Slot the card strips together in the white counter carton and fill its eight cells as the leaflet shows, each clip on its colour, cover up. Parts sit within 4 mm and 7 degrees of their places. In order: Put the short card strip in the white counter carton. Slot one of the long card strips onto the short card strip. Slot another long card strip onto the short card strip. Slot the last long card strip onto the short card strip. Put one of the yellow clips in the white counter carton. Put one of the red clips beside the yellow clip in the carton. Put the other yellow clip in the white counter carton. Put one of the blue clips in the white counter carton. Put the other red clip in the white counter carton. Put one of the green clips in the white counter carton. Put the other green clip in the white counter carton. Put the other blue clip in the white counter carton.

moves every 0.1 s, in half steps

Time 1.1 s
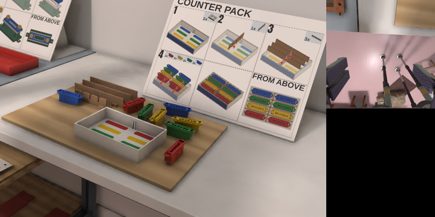C526 R395550419500600500591500458120e332525366

R500500500500500500460
R511504506500506500460
R527512516500514500460
R550522530500528500460
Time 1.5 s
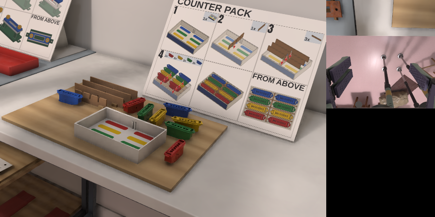C526 R399552421500600500587500451107e332526369

R572532545500542500460
R588538554500550500460e542510596
R595542557500552500460e553510599
R597542559502554500460e559518600
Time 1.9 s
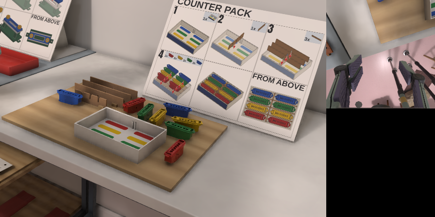C526 R417560433499600499565500424071e341528389

R595542557502554500460e562522593
R597542557502554498460e569524588
R594542555502552498460e570504569
R577534546502542500465e558488545
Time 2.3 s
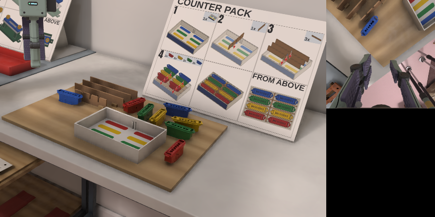C526 R437569444499600499531499405035e356531407

R557524535502532500500e546492533
R534514523502520498500
R512506510502508498500
hold
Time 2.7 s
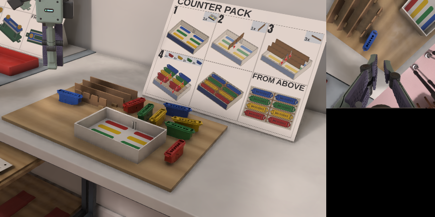C526 R443571448500600499519500402013e363530412

hold
R502500502500502500500
R520500509500518500500
R541500517500536500500
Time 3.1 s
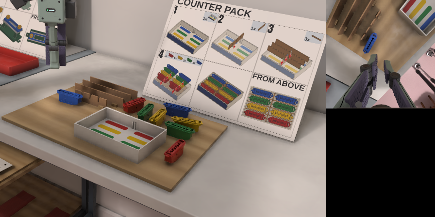C526 R446571449500600500510500401013e364531413

R563502528500556500500e557508537
R574510532500566500500
R576534532502568500500
R568560529502560500500
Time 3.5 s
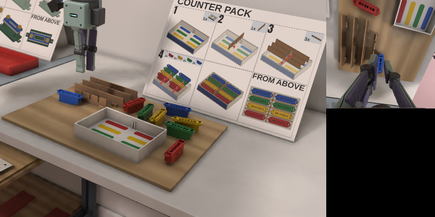C526 R461576456500600499465499406013e378535422

R544574519502540500500e530542523
R522570509502520500500e508534511
R507544503502508498500e499522504
R500514502
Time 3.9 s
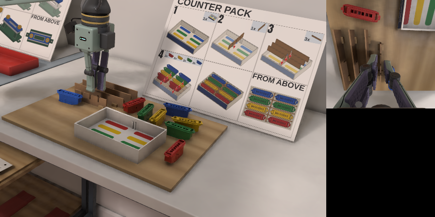C526 R465588458500600500452500412013e383542426

hold
R500500498500500500500
hold
R500506500
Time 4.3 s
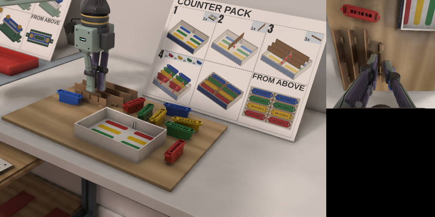C526 R465588458500600500452500413013e382542426

R498512500
R498528500
R500538500
R500528500
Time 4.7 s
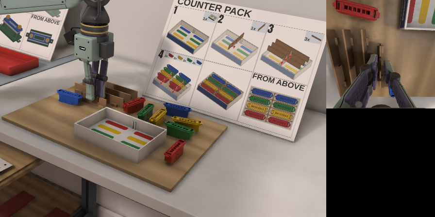C526 R465594458500600500452500413013e382545426

R500510500
hold
hold
R500500500500500500487
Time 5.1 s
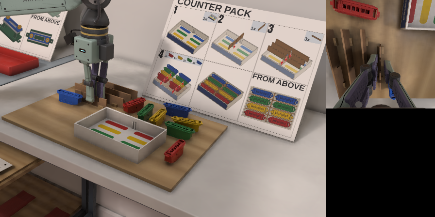C526 R465594458500600500452500412013e382546426

hold
hold
hold
hold
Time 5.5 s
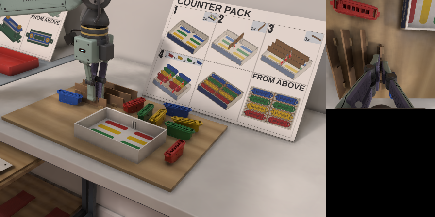C526 R465594458500600500452500412003e381546426

hold
hold
hold
R500484500
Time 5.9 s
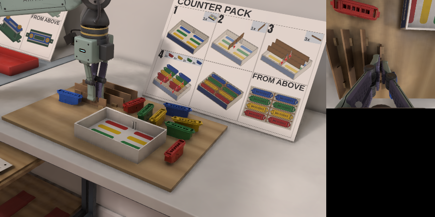C526 R465594458500600500452500412002e381546426

R500456500e506472497
R506440489500486500500e507460495
R519444466500460500500e513460496
R532462448500438500500e516466497
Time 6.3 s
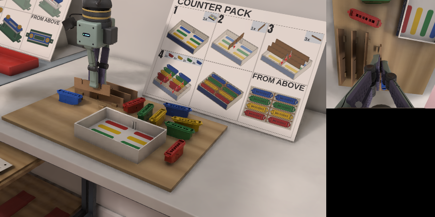C526 R468583453500600500470500405002e383539425

R539484441500430500500e518472499
R540496437498424500500e520472499
R538500435498422498500e520470497
R540500435499422496500e515470495
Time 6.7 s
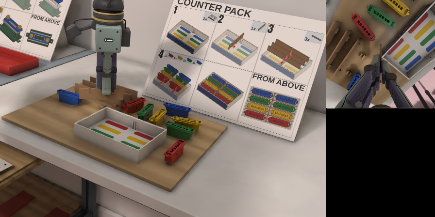C526 R476582440500600501524501403002e387533425

R540500437503422493500e513472494
R540500437503420491500e518478497
R540502437503422493500e523494504
R535506442503430495500e529496505
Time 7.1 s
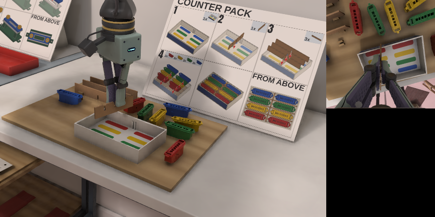C526 R485582426504600505573501431002e391528424

R527512455502444498500e527498506
R518512473500464498500e519506507
R508508489498482498500e509512507
Re502506502
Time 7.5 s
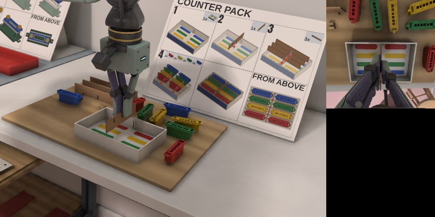C526 R488584421503600505586500449002e396529426

hold
hold
R500506500
R502510498
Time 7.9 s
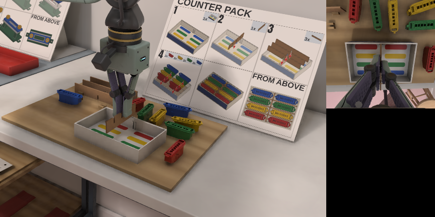C526 R488585421503600505586500449002e396529426

R499510496
R497506494
R497508496
R500512498
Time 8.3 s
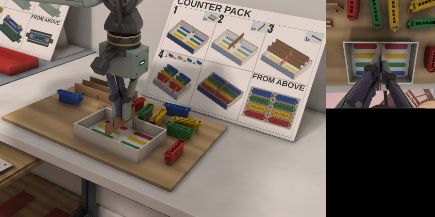C526 R487587420504600505586500449002e395530426

R500520502496500503500
R501524504493500505500
R503524504491500506500
R502522502
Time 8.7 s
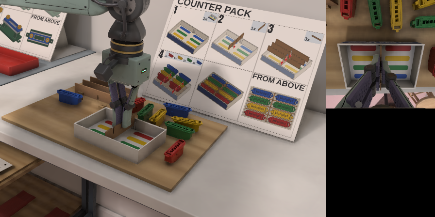C526 R488591421500600500586500449002e397533427

R500516500498500502500
R500510500
hold
hold
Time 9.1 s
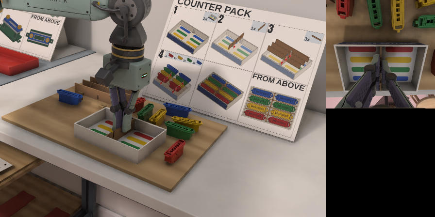C526 R488593421500600500586500449002e398534428

hold
R500500500500500500510
R500500500500500500508
hold
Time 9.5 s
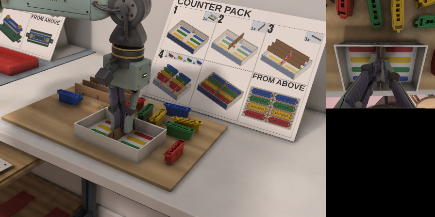C526 R488593421500600500586500449014e398534428

hold
R498486502500502500500
R497462507500506500500
R492454528500520500500e489484494
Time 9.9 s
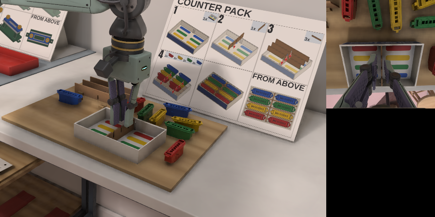C526 R487588422500600500584500446014e397533427

R482466560500542500500e481500497
R475484581498556500500e478518502
R472496588498560500500
R472500590500564500500
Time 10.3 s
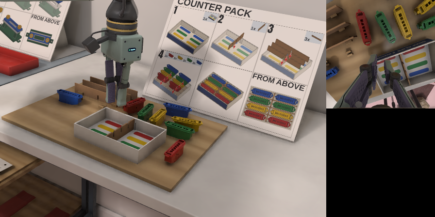C526 R482585439500600499556499417014e394536427

R472500590502566500500
R472500590502564500500e494516503
R472500590502562500500e498512502
R472500590502564500500e505510503
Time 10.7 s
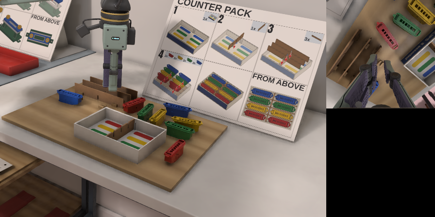C526 R476585458500600499512499401014e393540428

R472502590502564500500
R472502588502562502500
R474502587502562502500
R477508579502558500500
